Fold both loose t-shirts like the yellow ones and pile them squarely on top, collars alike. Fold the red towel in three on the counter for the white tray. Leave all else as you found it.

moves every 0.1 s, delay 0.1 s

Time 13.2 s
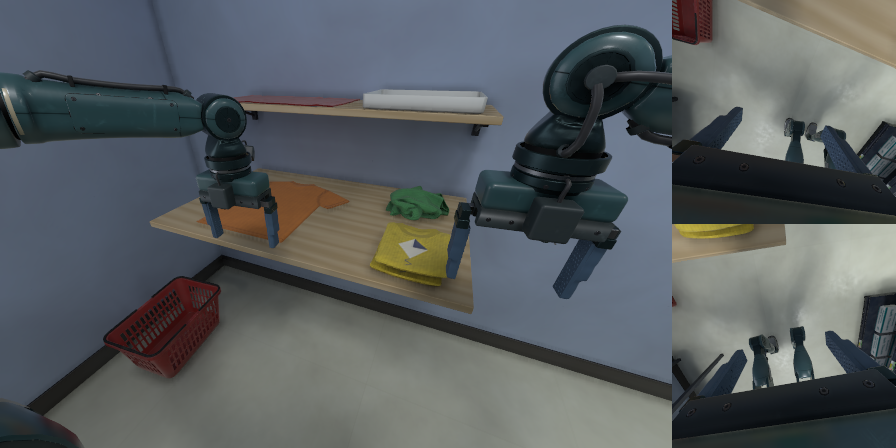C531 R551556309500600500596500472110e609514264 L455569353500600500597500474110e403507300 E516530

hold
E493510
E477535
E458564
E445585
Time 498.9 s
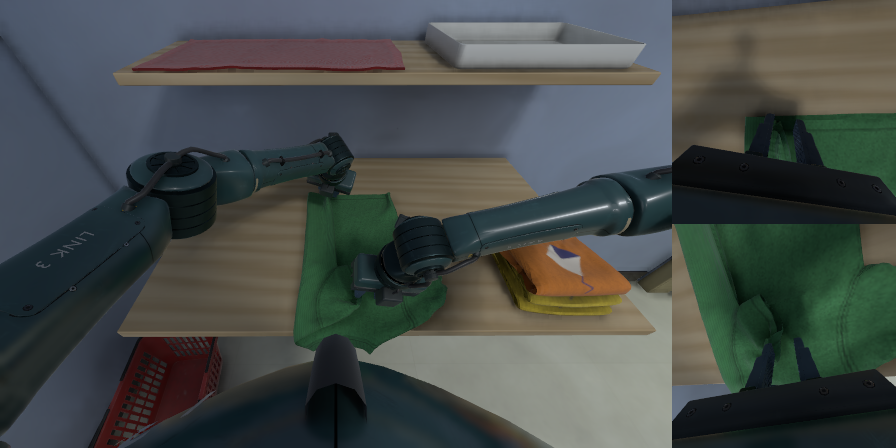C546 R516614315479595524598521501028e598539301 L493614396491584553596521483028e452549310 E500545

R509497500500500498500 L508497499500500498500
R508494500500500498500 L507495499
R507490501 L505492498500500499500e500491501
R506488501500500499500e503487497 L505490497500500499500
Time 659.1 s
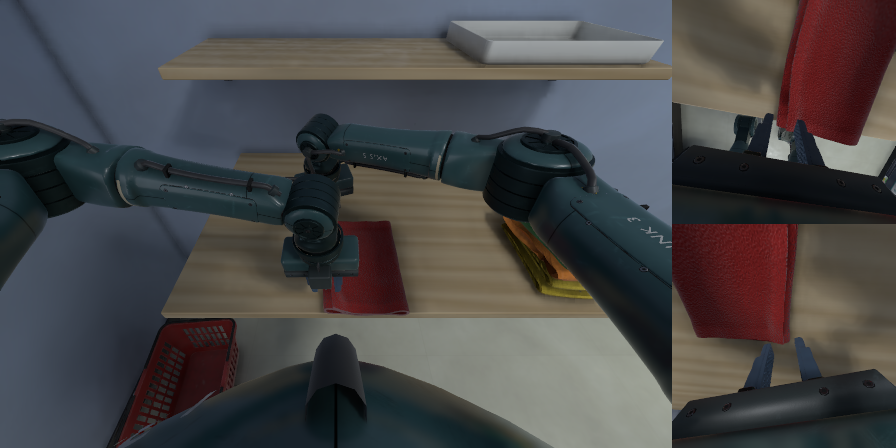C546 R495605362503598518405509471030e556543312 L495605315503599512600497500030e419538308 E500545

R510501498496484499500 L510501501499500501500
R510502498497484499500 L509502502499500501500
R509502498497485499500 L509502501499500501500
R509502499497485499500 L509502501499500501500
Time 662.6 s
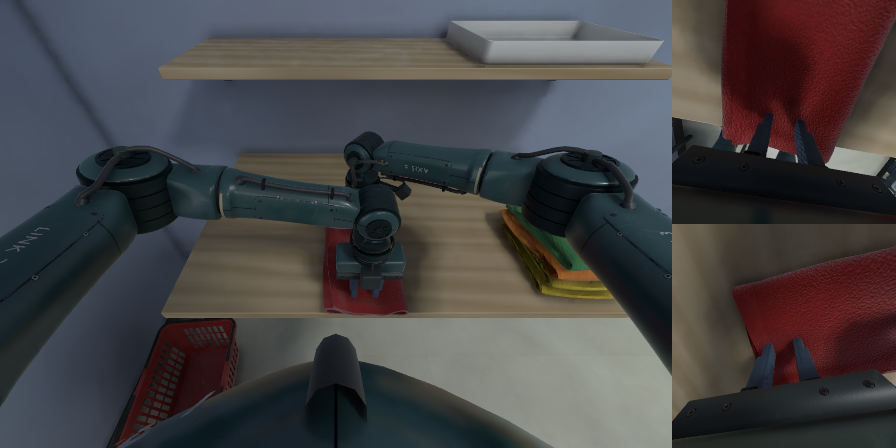C546 R513616358501600500500500400026e570548311 L513616318499600500600501500030e440547311 E500545

L500502500
R501501500500502501500 L499502500500502500500
R503501500500504501500 L497502501500504500500
R505502499500506500500 L496501502500506500500
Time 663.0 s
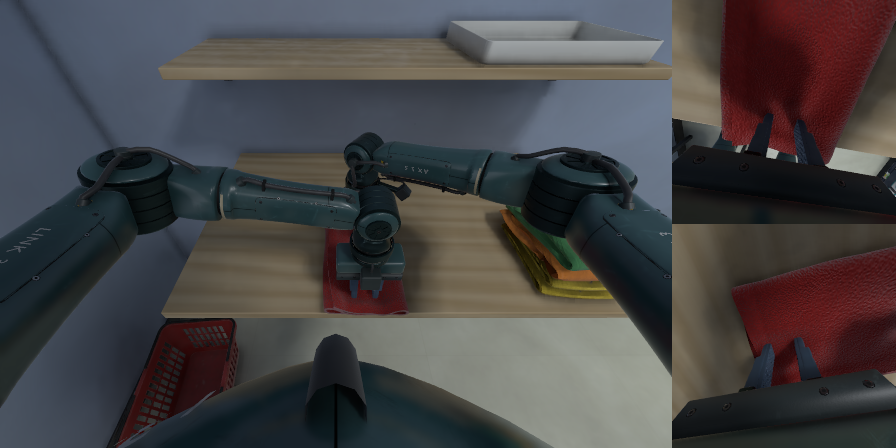C546 R513616358500600500499500400029e570548311 L513617318499600501600501499030e440548311 E500545

R505502499500508499500 L494501502500507500500
R506501499500509500500 L493502502500508500500
R507501500500509500500 L493502503500509500500
R507502500500509500500 L493501503500510500500
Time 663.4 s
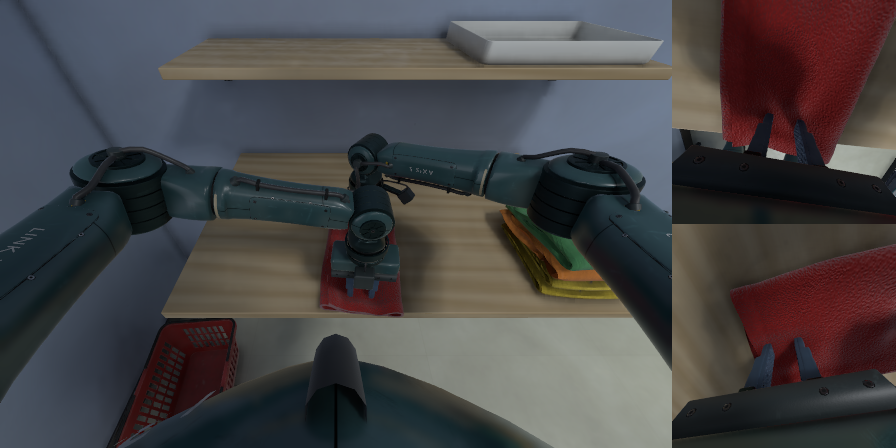C546 R515617357500600500488500401029e572548310 L511617318500600501599500489030e438548311 E500545

R507502500500510500500 L493501503500510501500
R507501499500510500500 L492502503500510501500
R507501499500509500500 L492502503500509500500
R507502500500509499500 L492501503500509500500
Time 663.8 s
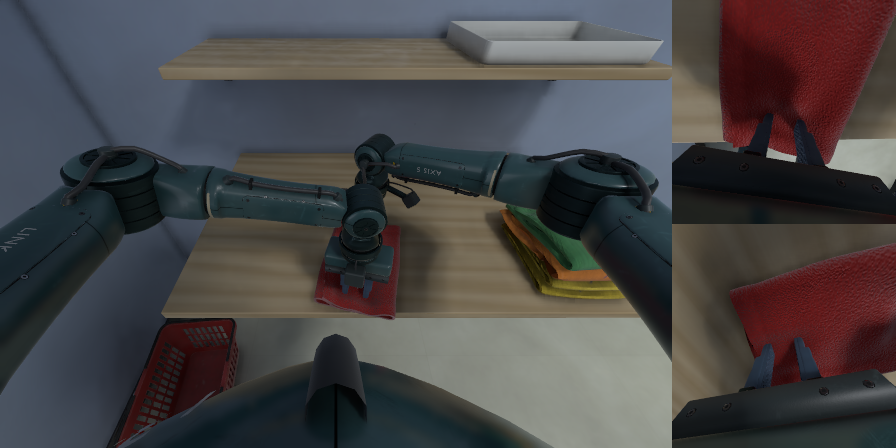C546 R518617357500600501475500403029e575548310 L508617319500600500597501475030e435547311 E500545

R507502500500509499500 L493501503500509501500
R507501500499509500500 L493502502500508501500
R506501500500507500500 L494502502500507500500
R504502500500505500500 L495502502500505500500
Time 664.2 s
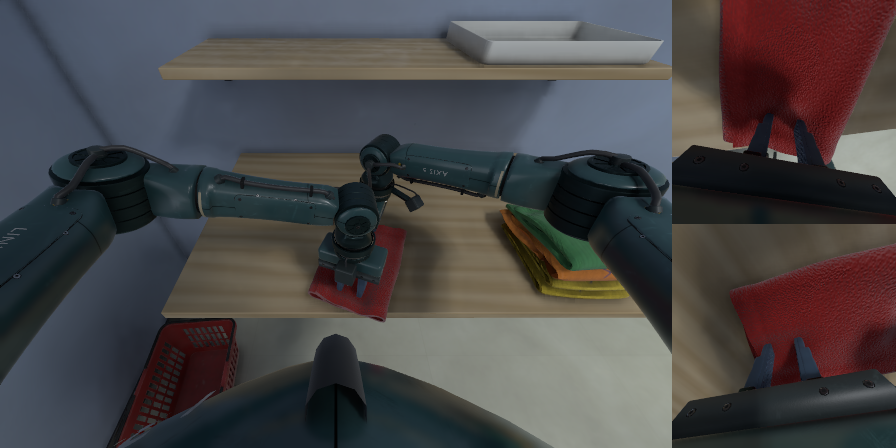C546 R520617357500600500463500407029e577548309 L506617320500600500593500463030e433547311 E500545

L497502502500503501500
R502502500
R502502500500501499500
hold
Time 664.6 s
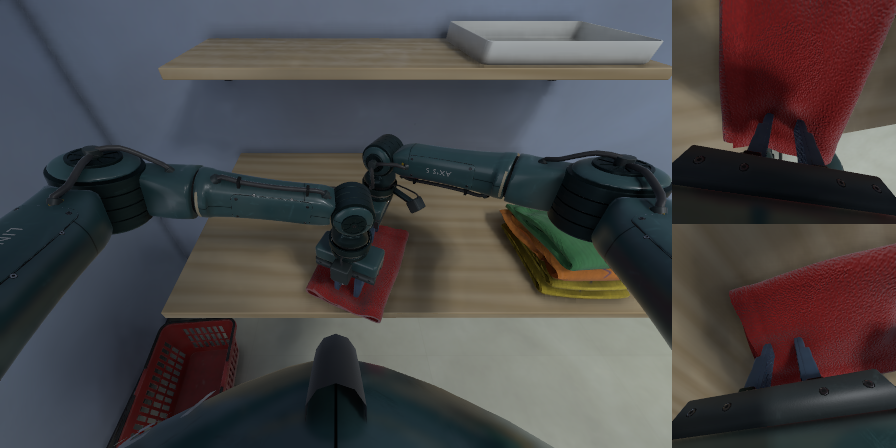C546 R521617357499600500458500409029e578549309 L505617320500600500591500458030e432547310 E500545

hold
L498501501500501500500
R502502500500502500500 L497502502500502500500
R503502499500505500500 L496502503500504500500
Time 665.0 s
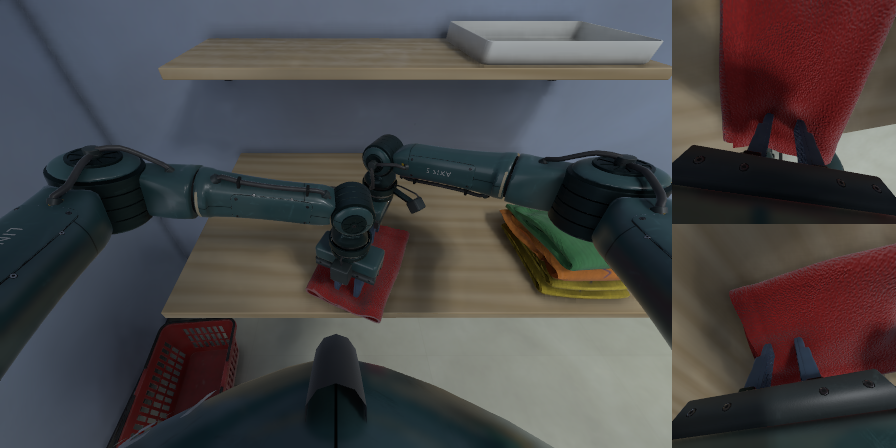C546 R521617357500600501458501409029e578548309 L505617321500600500591500458030e432547310 E500545

R505502498500507500500 L495502503500506501500
R506502497499508500500 L494502504500508501500
R507502497499510500500 L493502505500510501500
R508502496500511499500 L492502505500511500500
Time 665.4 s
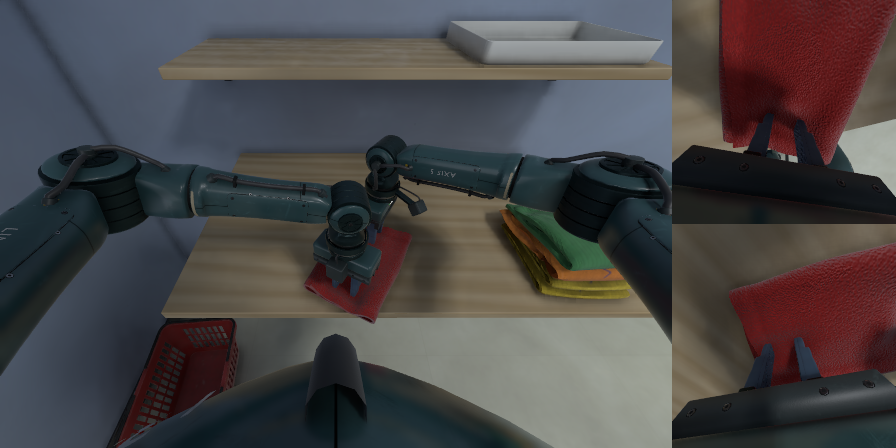C546 R523617356500600501450500414029e579549309 L503617321500600500587500450030e431547310 E500545

R508502495500511499500 L492502505500511500500
R507502494500511500500 L492502505500511500500
R506502494500511500500 L493502505500511501500
R506502493499511500500 L493502504501511501500
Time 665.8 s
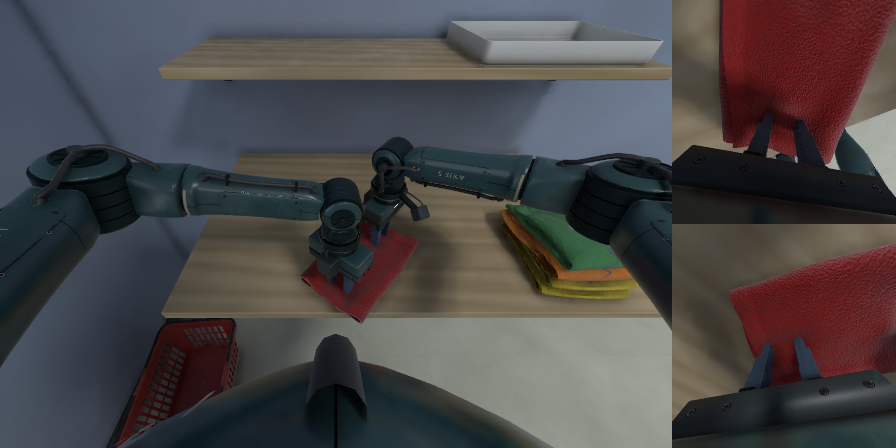C546 R526617354500600501436501423029e583548307 L501617323500600500577500437030e428547310 E500545

R506502493499511500500 L494502504501511500500
R506502493499511500500 L494502504500511500500
R505502492500511499500 L494502504500511501500
R505502491500511499500 L494502504500511501500
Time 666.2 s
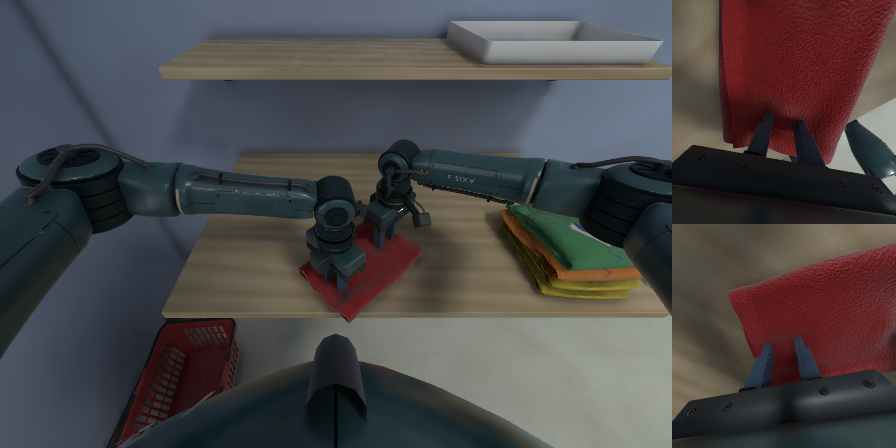C546 R528617351500600500425500434029e586549306 L498617325500600500566500425030e426546310 E500545

R505502490500511500500 L494502504500511500500
R505502489499511500500 L494502504500511500500
R505502489499511500500 L495502504500511501500
R504502488499511500500 L495502504500511501500
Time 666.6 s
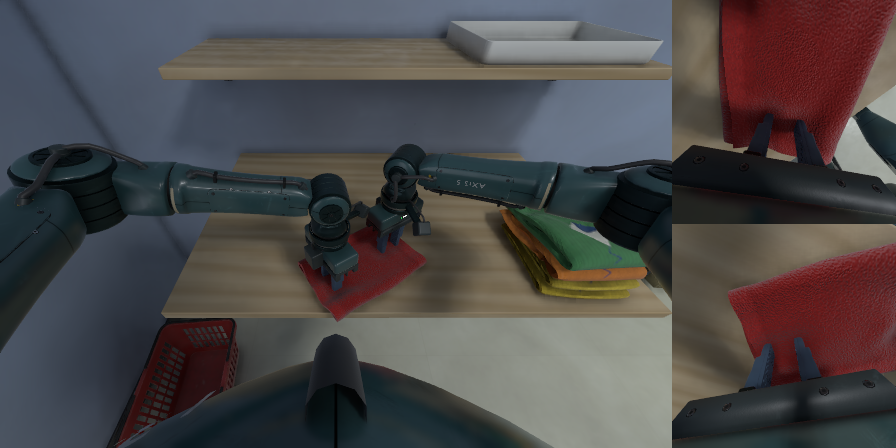C546 R530617347500600501415500447029e590549305 L496617326500600500553500415030e425546309 E500545

R504502487500511500500 L495502503500511500500
R503502487500511500500 L496502502500511500500
R503502487499511500500 L497502501500510500500
R502502486499510500500 L497502500500510501500
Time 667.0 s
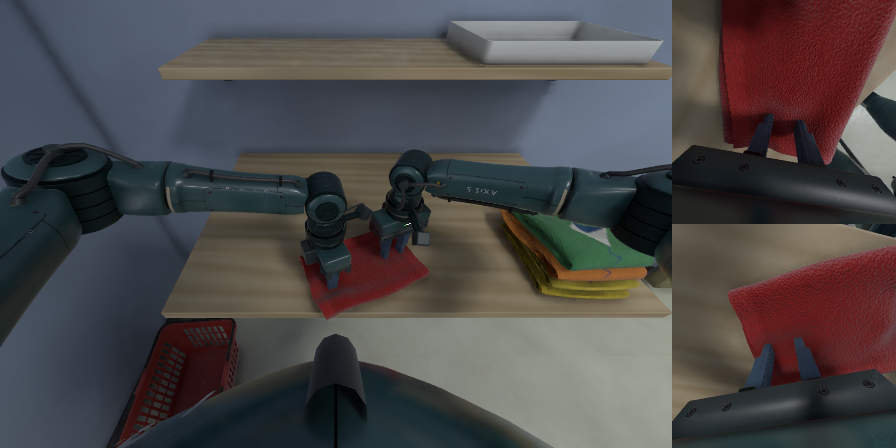C546 R531617342500600501408500461029e594549303 L495617327500600500539500408030e424546309 E500545

R502502485499510500500 L496502500500511501500
R502502485499511500500 L497502499500511500500
R502502484500511500500 L497502498500510500500
R501502483500510500500 L498502497500510500500
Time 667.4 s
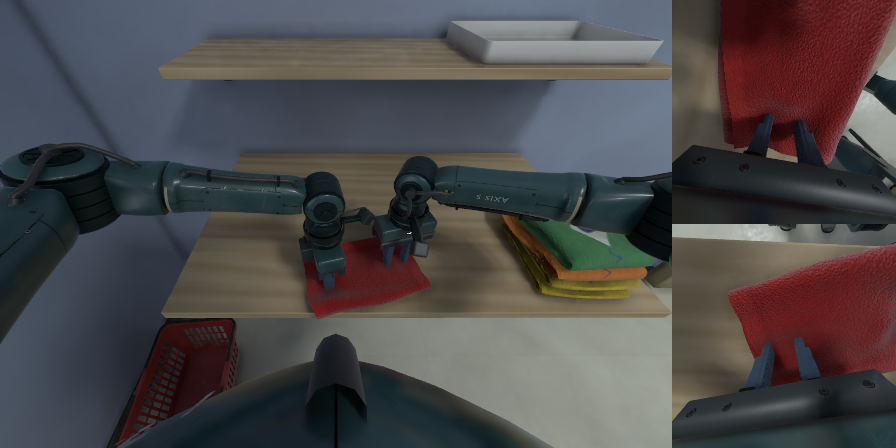C546 R532617337500600501403500476029e597549301 L494617327500600500524500403030e423546309 E500545

R501502483499509500500 L498502496500509500500
R501502483499508500500 L499502496500508500500
R501502483499506500500 L499502495500507501500
R501502483499505500500 L499502493500506501500
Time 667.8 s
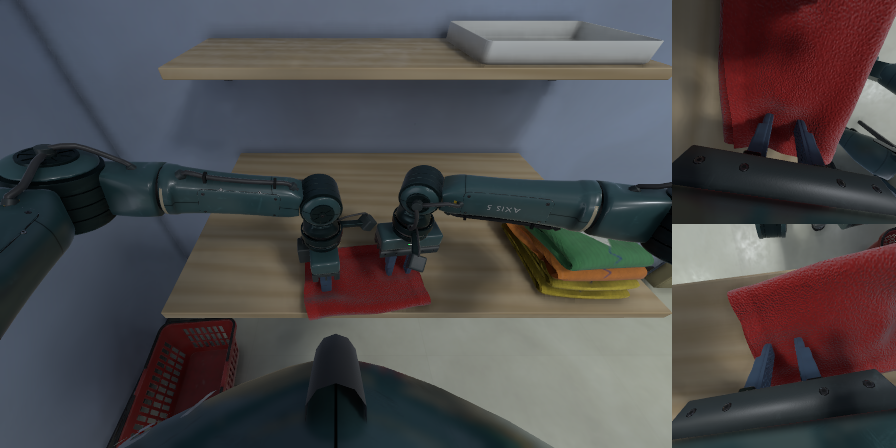C546 R533617330500600501401500489029e600549299 L493617325500600500512500401030e422546308 E500545

R500502484499505499500 L499502491500506500500
R500502485500505499500 L499502491499505500500
R500502486500504500500 L499502491499503500500
R501502488 L500502491500502500500
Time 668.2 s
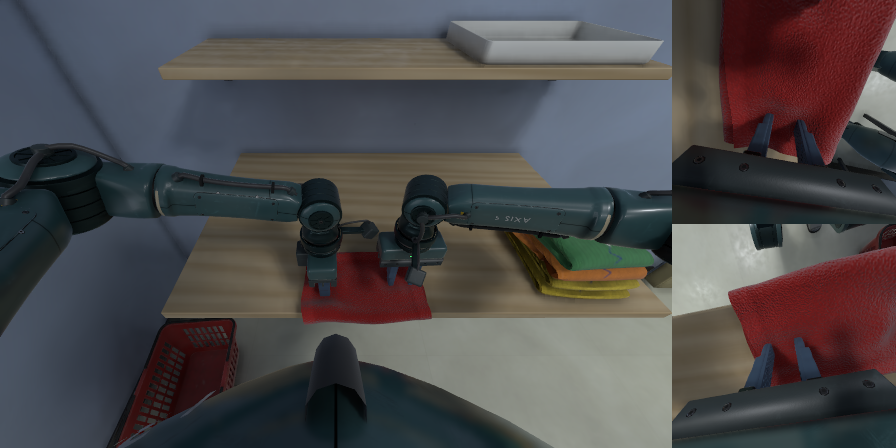C546 R533617324500600501400500497029e602550297 L493617322500600501503501400030e421545308 E500545

R500502491499501500500 L500502493500502500500
R500502494 L500502496
hold
hold
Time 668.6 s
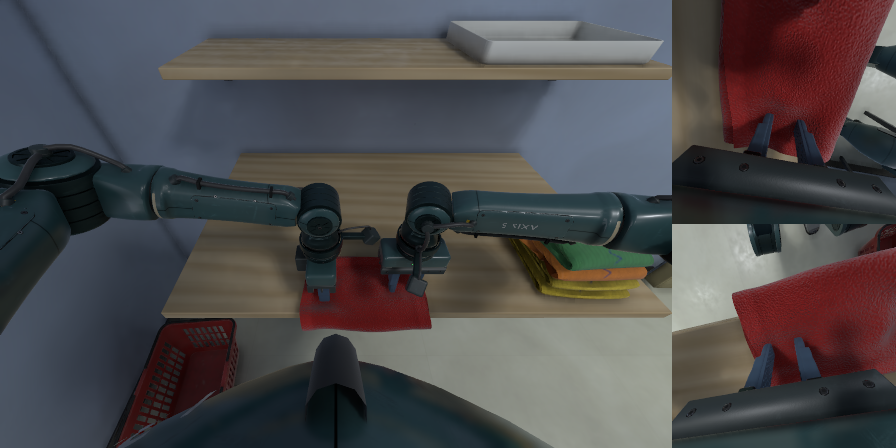C546 R533617320500600501400500500029e603550296 L493617320500600501501501400030e421545308 E500545

hold
R500498499 L499498498
R500494499499500500500 L499493498499500500500
R500489499 L499488499
R500487500 L499486500
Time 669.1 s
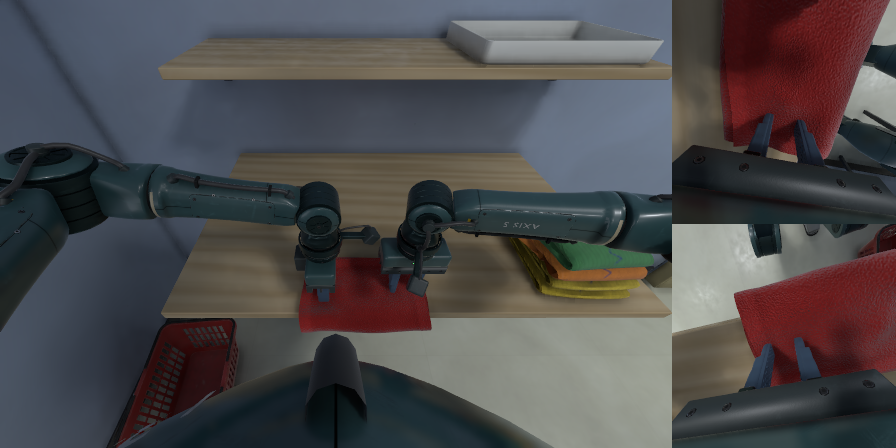C546 R533616320500600500400500500029e603550296 L493616319500600500501500400030e420545308 E500545

R499488501500499500500 L499488500
R498490501501496500500 L498491500
R497492500502493500500 L497492500501501499500
R497494500503491500503 L497493500503501499500
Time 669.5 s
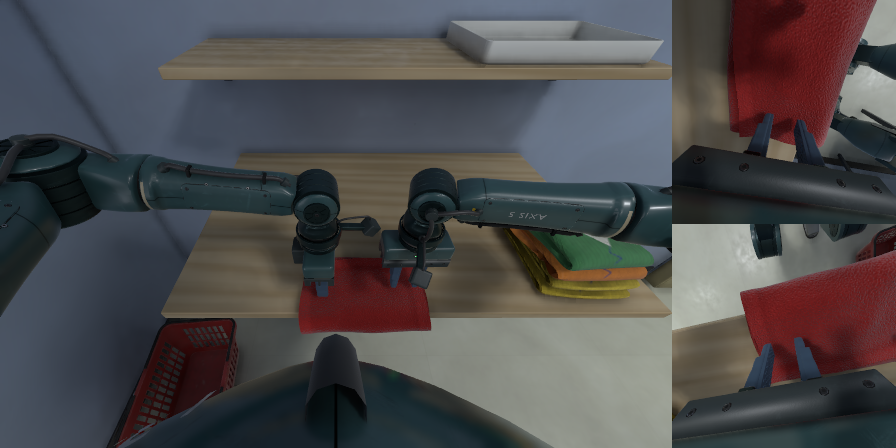C546 R533611320500600500400500497029e603548296 L492611319500600500501500400030e419542308 E500545

R496495501504488500500 L497495501504500499500
R495495501504486500500 L497496501504500499503
R494496501505484500500 L496496501504500498500
R494497501505483500500 L496496501504500498500
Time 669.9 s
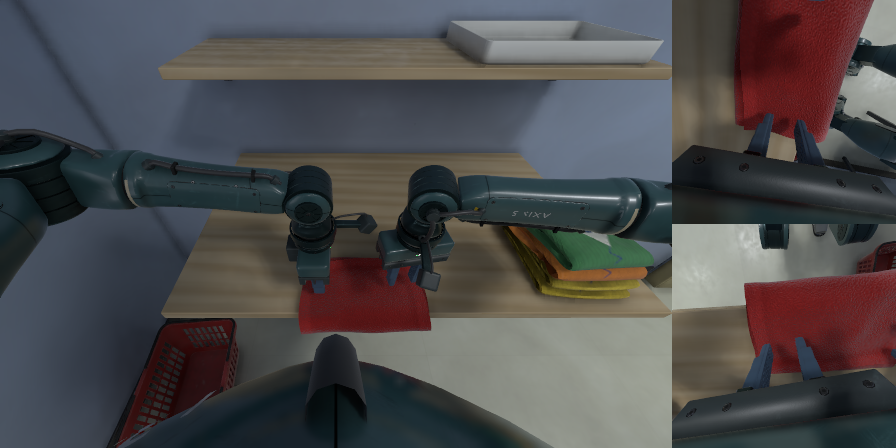C546 R531608320500600505402501481032e603546297 L491608319501600505500505400031e417541307 E500545

R494497501505483500500 L496497501504500498500
R493497501506482500500 L496497501505500499500
R493497501506481499503 L495497501505500499500
R494497501505481499500 L496497501505500498500
